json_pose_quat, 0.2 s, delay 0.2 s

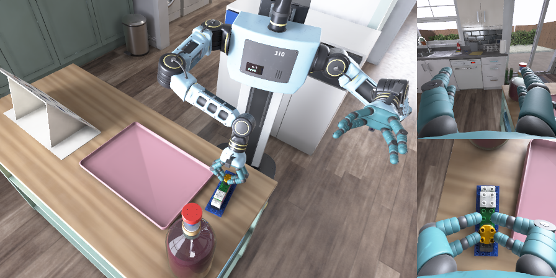R 521 -14 858, 44 -4 -90, -8 -100 1, 11, tips 19 -14 108, 19 14 107, -19 19 109, -19 -17 109. L 528 292 1214, 95 -30 -7, -31 -95 -6, 112, tips 19 66 131, 19 -66 131, -19 -66 131, -19 66 131. Base. Camera 1054 50 1660, -65 -17 -74, -32 94 6
{"right": {"position": [0.521, -0.014, 0.858], "rotation": [0.012, 0.973, -0.039, 0.226], "gripper": 0.011, "thumb": [0.019, -0.014, 0.108], "index": [0.019, 0.014, 0.107], "middle": [-0.019, 0.019, 0.109], "ring": [-0.019, -0.017, 0.109]}, "left": {"position": [0.528, 0.292, 1.214], "rotation": [0.085, 0.720, -0.132, 0.676], "gripper": 0.112, "thumb": [0.019, 0.066, 0.131], "index": [0.019, -0.066, 0.131], "middle": [-0.019, -0.066, 0.131], "ring": [-0.019, 0.066, 0.131]}, "base": [0.000, 0.000, 0.000]}

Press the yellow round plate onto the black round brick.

{"right": {"position": [0.521, -0.013, 0.868], "gripper": 0.031, "thumb": [0.019, -0.024, 0.109], "index": [0.019, 0.024, 0.109], "middle": [-0.019, 0.024, 0.109], "ring": [-0.019, -0.024, 0.109]}}
